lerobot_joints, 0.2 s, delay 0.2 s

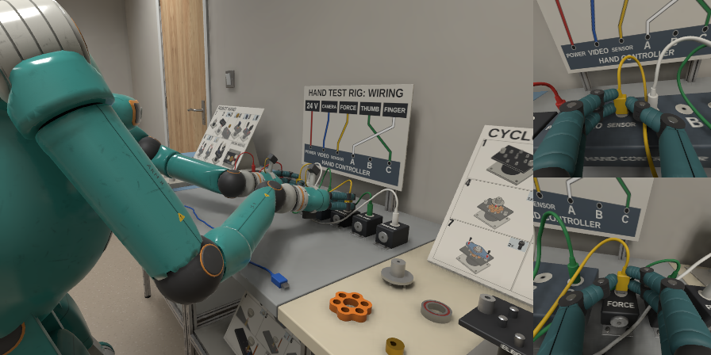R joints 32 22 -29 91 -36 -44 144, 642 -172 860, 98 -4 -20, 0 -98 20, 11, tips 0 -14 145, 12 13 146, -12 15 147. L joints 56 17 -64 76 142 69 -6, 642 22 866, 99 7 -13, 5 -98 -17, 9, tips 0 12 145, 12 -13 146, -12 -15 147. Torso joints 473. Base. Camera 26 -729 1126, 54 80 -25, 83 -56 1
{"right_j1.pos": 31.6, "right_j2.pos": 22.1, "right_j3.pos": -29.3, "right_j4.pos": 91.4, "right_j5.pos": -35.6, "right_j6.pos": -43.6, "right_j7.pos": 144.3, "right_grip.pos": 9, "right_thumb_x.pos": 0.0, "right_thumb_y.pos": -14.3, "right_thumb_z.pos": 145.5, "right_index_x.pos": 11.5, "right_index_y.pos": 12.7, "right_index_z.pos": 145.8, "right_middle_x.pos": -11.5, "right_middle_y.pos": 14.8, "right_middle_z.pos": 147.3, "left_j1.pos": 55.7, "left_j2.pos": 16.5, "left_j3.pos": -63.7, "left_j4.pos": 76.1, "left_j5.pos": 142.4, "left_j6.pos": 68.5, "left_j7.pos": -5.5, "left_grip.pos": 7, "left_thumb_x.pos": 0.0, "left_thumb_y.pos": 12.5, "left_thumb_z.pos": 144.6, "left_index_x.pos": 11.5, "left_index_y.pos": -12.9, "left_index_z.pos": 145.7, "left_middle_x.pos": -11.5, "left_middle_y.pos": -14.9, "left_middle_z.pos": 146.5, "t1.pos": 472.9, "forward.pos": 0.0, "left.pos": 0.0, "turn_left.pos": 0.0}

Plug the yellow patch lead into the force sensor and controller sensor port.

{"right_j1.pos": 31.3, "right_j2.pos": 23.4, "right_j3.pos": -29.8, "right_j4.pos": 90.9, "right_j5.pos": -34.3, "right_j6.pos": -41.0, "right_j7.pos": 144.1, "right_grip.pos": 0, "right_thumb_x.pos": 0.0, "right_thumb_y.pos": 10.0, "right_thumb_z.pos": 133.4, "right_index_x.pos": 11.5, "right_index_y.pos": -4.3, "right_index_z.pos": 138.8, "right_middle_x.pos": -11.5, "right_middle_y.pos": -6.2, "right_middle_z.pos": 138.2, "left_j1.pos": 55.9, "left_j2.pos": 16.4, "left_j3.pos": -63.5, "left_j4.pos": 75.6, "left_j5.pos": 142.7, "left_j6.pos": 68.2, "left_j7.pos": -5.3, "left_grip.pos": 0, "left_thumb_x.pos": 0.0, "left_thumb_y.pos": -9.0, "left_thumb_z.pos": 133.2, "left_index_x.pos": 11.5, "left_index_y.pos": 5.2, "left_index_z.pos": 138.0, "left_middle_x.pos": -11.5, "left_middle_y.pos": 4.4, "left_middle_z.pos": 137.7, "t1.pos": 472.2, "forward.pos": 0.0, "left.pos": 0.0, "turn_left.pos": 0.0}
